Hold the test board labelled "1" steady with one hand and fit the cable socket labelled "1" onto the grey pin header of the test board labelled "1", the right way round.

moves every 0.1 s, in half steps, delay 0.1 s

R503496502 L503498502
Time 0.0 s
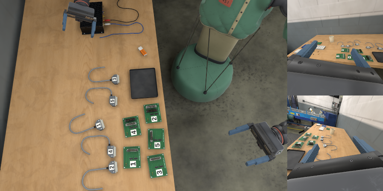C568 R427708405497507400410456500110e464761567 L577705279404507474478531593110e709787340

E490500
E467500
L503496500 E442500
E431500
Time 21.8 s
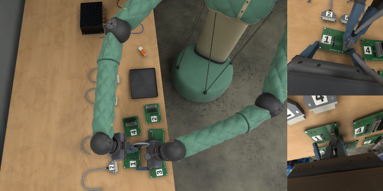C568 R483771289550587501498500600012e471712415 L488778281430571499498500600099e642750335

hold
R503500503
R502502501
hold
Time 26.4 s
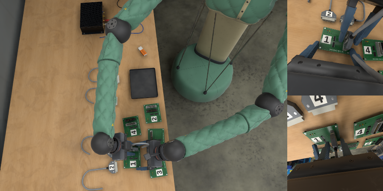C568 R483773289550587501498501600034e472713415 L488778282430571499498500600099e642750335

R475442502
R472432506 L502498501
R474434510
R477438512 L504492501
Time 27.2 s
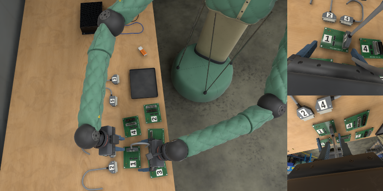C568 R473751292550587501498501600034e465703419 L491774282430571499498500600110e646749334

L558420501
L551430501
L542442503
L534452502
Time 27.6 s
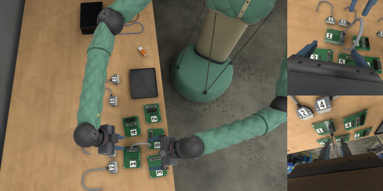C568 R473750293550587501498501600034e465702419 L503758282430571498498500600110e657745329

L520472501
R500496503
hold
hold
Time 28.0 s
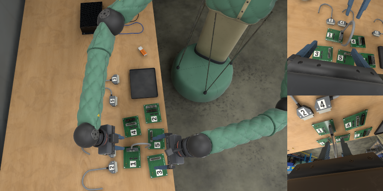C568 R473750293550587501498501600034e465702419 L507752282430571499498500600110e661743327

hold
R503496503
hold
hold
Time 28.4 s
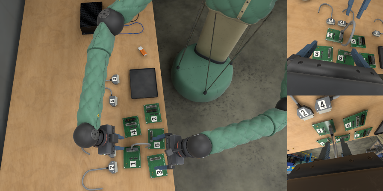C568 R473750293550587501498501600034e465702419 L507752282430571499498500600110e661743327

hold
hold
hold
hold
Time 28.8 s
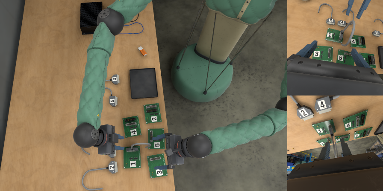C568 R473750293550587501498501600034e465702419 L507752282430571499498500600110e661743327

done
